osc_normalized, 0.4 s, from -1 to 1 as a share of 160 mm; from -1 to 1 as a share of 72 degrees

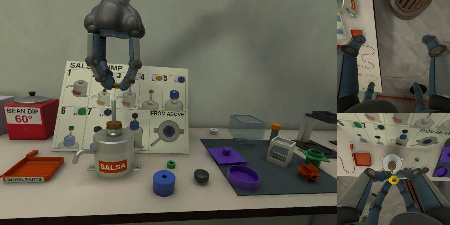R 545 118 1006, 0 0 -100, -90 -43 -1, 26, tips 0 -22 178, 23 0 178, 0 24 178, -23 0 178. L 338 481 1086, 8 -3 -100, -91 -40 -6, 195, tips 0 110 179, 110 0 179, 0 -110 179, -110 0 179. Base. Camera 103 217 1062, 83 -48 -28, -48 -87 7

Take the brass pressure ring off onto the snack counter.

[-0.075, -0.207, -0.147, -0.001, 0.000, -0.218, 0.88, 0.000, 0.000, 0.000, 0.000, 0.000, 0.000, 0.000, 0.000, 0.000, 0.000, 0.000, 0.000, 0.000, -0.002, 0.001, 0.000, 0.000, 0.000, -1.00, 0.000, 0.000, 0.000, 0.000, 0.000, 0.000, 0.000, 0.000, 0.000, 0.000, 0.000, 0.000, 0.000, 0.000, 0.000]
